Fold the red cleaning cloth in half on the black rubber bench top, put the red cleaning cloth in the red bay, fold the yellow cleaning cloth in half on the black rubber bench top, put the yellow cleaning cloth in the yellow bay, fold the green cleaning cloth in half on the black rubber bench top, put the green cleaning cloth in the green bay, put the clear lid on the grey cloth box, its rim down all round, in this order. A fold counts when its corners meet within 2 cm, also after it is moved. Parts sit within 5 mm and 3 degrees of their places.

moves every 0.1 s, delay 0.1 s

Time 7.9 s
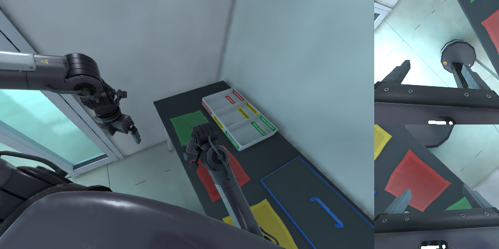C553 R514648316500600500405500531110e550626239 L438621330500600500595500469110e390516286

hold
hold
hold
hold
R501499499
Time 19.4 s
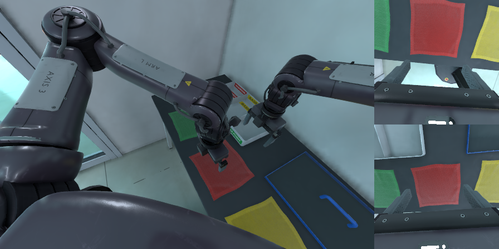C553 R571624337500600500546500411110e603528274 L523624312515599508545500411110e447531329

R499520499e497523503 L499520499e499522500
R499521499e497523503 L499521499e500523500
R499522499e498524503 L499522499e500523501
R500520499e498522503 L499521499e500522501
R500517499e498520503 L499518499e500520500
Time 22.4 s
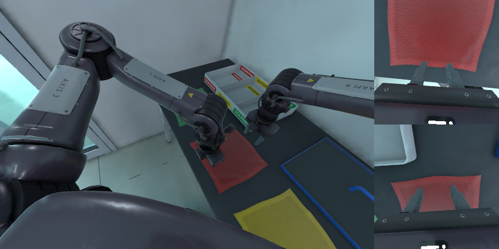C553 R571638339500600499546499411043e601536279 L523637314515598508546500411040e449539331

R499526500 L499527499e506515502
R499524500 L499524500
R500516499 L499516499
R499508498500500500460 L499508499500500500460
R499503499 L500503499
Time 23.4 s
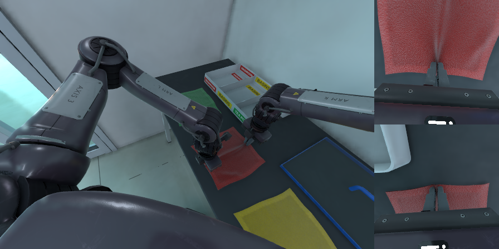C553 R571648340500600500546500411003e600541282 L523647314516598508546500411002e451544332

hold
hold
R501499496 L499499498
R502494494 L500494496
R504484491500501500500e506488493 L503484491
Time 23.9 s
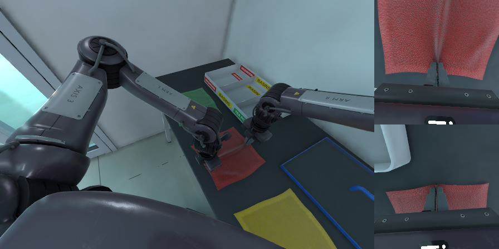C553 R571647338500600500546500411003e601541280 L523646313515599508546500411002e451544332

R506473486 L505473487
R508466481 L507466482
R510462478 L509462478
R511459477 L511460477e513478494
R511460478 L511461478500501500500e513477492
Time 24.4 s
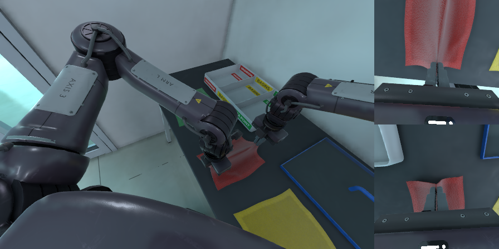C553 R576629329500600500546500411003e609530269 L528628304516598508546500411002e456535330

R509467482 L508467482e509482493
R505475489 L504476488e505488495
R498488502 L498489501
R491502514 L492502514
R485514525 L486514526
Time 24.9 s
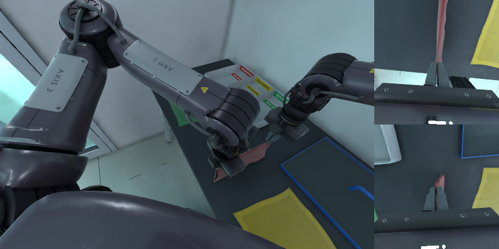C553 R577619327500600500546500411003e610526266 L529618302515598508546500411002e455529329

R482520532e476509533 L482521532
R481524533e473511533 L481525533
R482526531 L482527531
R484529529 L483528529
R486530527 L485529527
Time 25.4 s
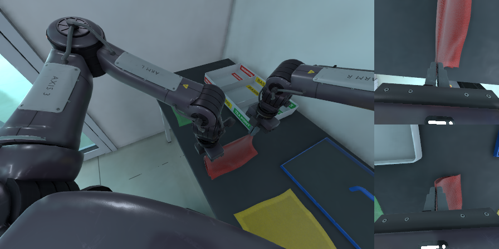C553 R568633344500600499546499411003e596533282 L520632319516598508546500411002e442537330

R487529524 L487529524e488515502
R489526521501500500530 L488527520500500500530e493511501
R491520516 L490520516
R493513511 L493513512
R496505507 L495505507
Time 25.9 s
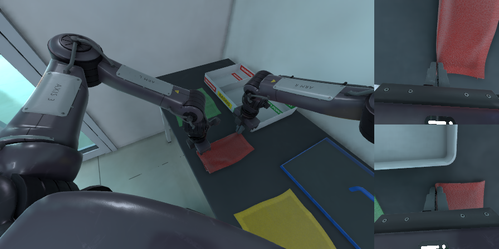C553 R563646355500600499546499411018e585544290 L514646330516598507545499411002e437543331

R498499503 L498499504
R499495501 L500495501
R500494500 L500494500
R500495499 L500495499
R500496498 L500496499
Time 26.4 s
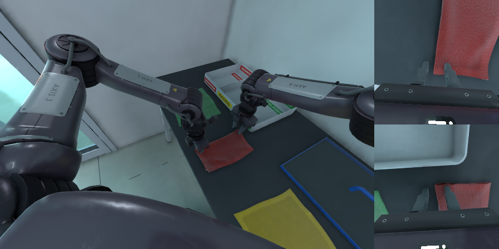C553 R562645357500600500546500411033e583543291 L513644332516598508545500411032e436543331

hold
hold
R500499499
hold
hold
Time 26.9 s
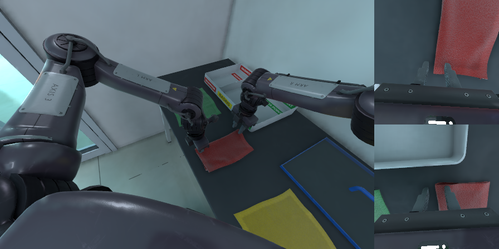C553 R562644357500600500546500411033e583543291 L513644332516598508546500411032e436543331

hold
L500499499
hold
hold
R499500497 L500500500501500500500
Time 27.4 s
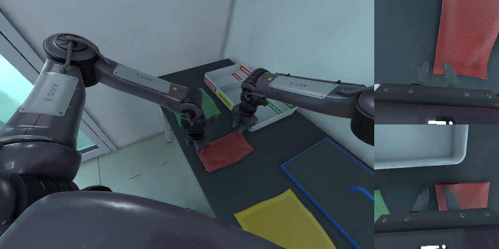C553 R562644357500600500546500411033e583543291 L513644332516598508545500411032e436542331

R498500497500501500500
R498502497 L500502500
R498504497501501500500 L500504500500501501500
R499506498 L500507499
R501506498500500500484 L500507498500500500484
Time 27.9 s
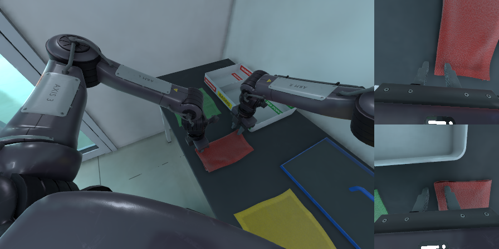C553 R561646356500600500544500410033e584544291 L513646332515599508545500411032e437544331

R502504495 L501504496
R503500491500500500467 L503501493501500500467
R504499489 L504500491
R505500490 L504499491
R503500494 L502500494
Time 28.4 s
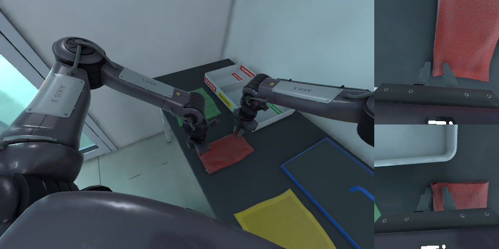C553 R563647353500600500545500411007e587544289 L515647329515598509545501411011e439545331

L501500498
R500499498
R500499498
hold
hold
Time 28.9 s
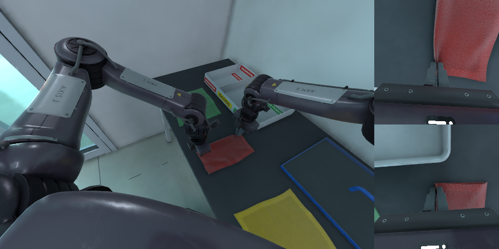C553 R563647352500600500545500411003e588544289 L515647329515598509545501411002e439545331

R500495499 L500495499
R501489498 L500489497499500499500
R502479495 L501479494
R503470493500501500500 L503470492e500482497
R505461490 L505461488
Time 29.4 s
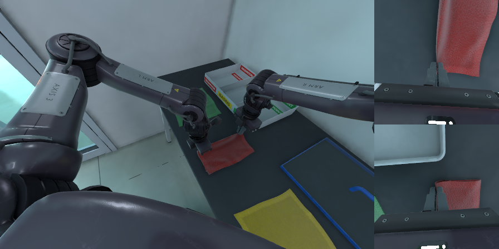C553 R564639350500600500544500410003e591539287 L516638327516598508545500411002e438540330

R507455486e511473486 L507455486
R507453485e510472484 L507453486
R507453485500500500500e509475484 L507454485
R508455488501499498500e505477486 L508456487
R510458493502498496500e500478489 L511458491500499500500
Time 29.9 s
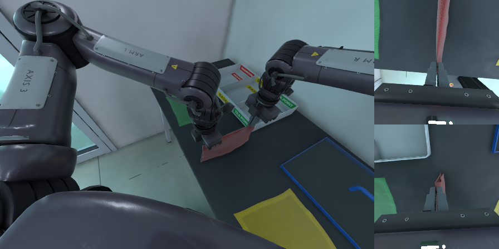C553 R568614344501600501545501410003e597524277 L520613320516598508545500411002e438527327

R515466504503496495500e494483495 L519467498500496500500e517480494
R521474516504494494500 L528475505500493500500e528478492
R527484526504491493500 L538484512500490500500e537484492
R532489533505489492500 L543490516500489500500e543493494
R531491534505489493500 L542492517500489500500e543499494
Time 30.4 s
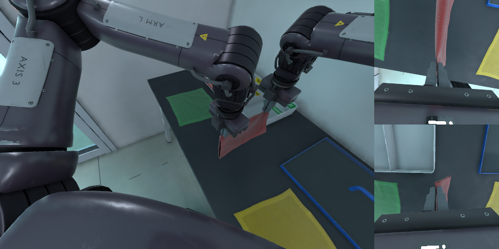C553 R580601354512599509556501417003e592517277 L537601324514599510557500418002e455517323

R528491531505489494500 L538492515501490500500e539500493
R520493522504492495500 L528494510501492499500e530502494
R512495513503495496500 L517496506500495499500e519502496
R504497505 L507498502500497500500
R500498501
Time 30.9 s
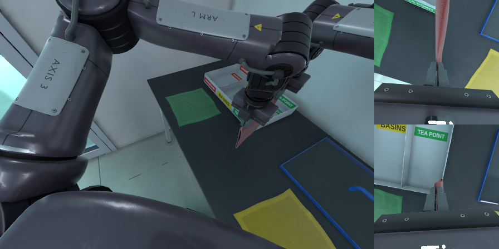C553 R590598365518597516566500425003e587518280 L550599329513599511567500426002e468517320

hold
R499500499500499500500
hold
hold
hold
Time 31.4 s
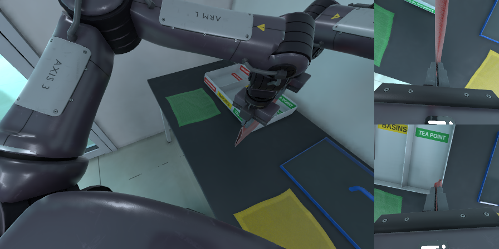C553 R590598365518597516567500426003e588518280 L551599330513598512567500426002e468517320

hold
R498499499 L497499499
L497499500
R498499499
hold
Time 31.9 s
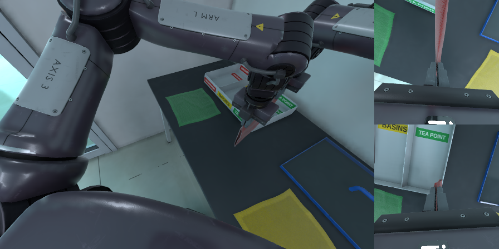C553 R590598365518597516567500426003e588518280 L550598330513598512567500426002e468517320

hold
hold
B501501500
B504503498
B509507496
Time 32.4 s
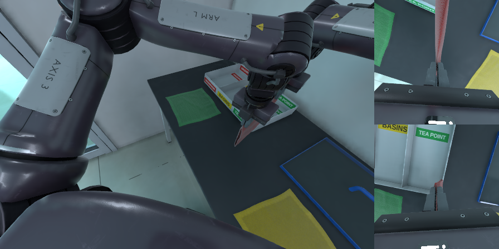C553 R590598366518597516567500426003e587518281 L550598330513598512567500426002e468517321

L498500500 B514511494
B519515493
B524518491
B528521490
B531524488
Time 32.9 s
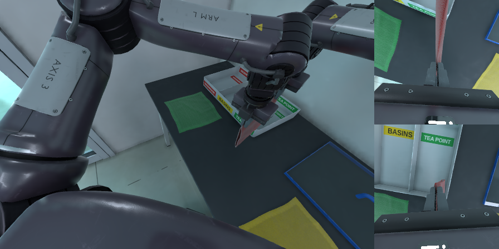C553 R590598366518597516567500426003e587518281 L550599330513598512567500426002e468517321

B535527486
B538529485
B541530485
B543532484
B545534482
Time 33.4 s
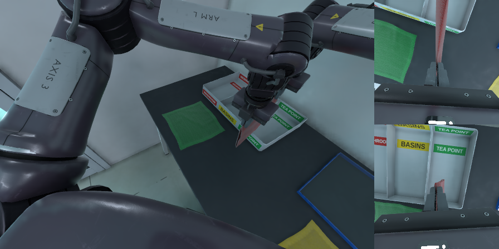C553 R590598366518597516567500426003e587518281 L550598330513598512567500426002e468517320

B547535482
B548536482
B548536482
B548536481
B547536481
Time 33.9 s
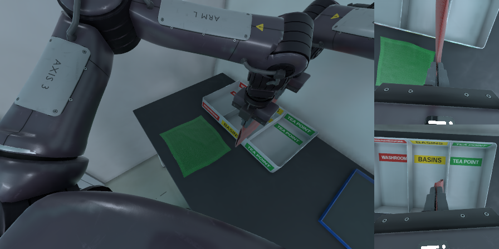C553 R590598366518597516567500426003e588518280 L550599330513598512567500426002e468517320

B546535482
B545534483
B543532484
B540530484
B538528485
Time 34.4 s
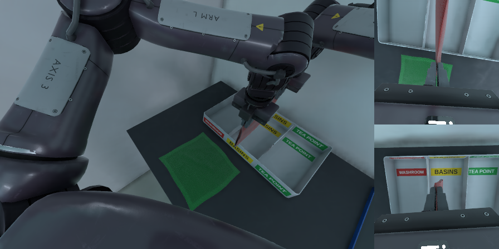C553 R590598365518597516567500426003e588518280 L550599329513598512567500426002e468517320

B535526487
B531523488
B526520490
B522517491
R500498497501501500500 B518514493
